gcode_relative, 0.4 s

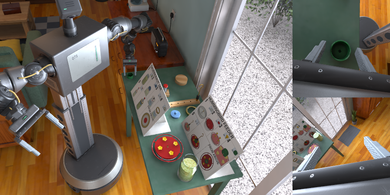R 419 -439 591, 78 17 -60, 15 -98 -9, 110. L 24 506 33, 39 -44 -81, -74 -67 0, 75. Camera 941 -637 1324, -37 57 -73, 80 59 6

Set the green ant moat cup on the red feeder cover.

T2 G91 G1 X-0.2 Y-0.1 Z-0.4 A-0.3 B0.4 C0.0 S40.0
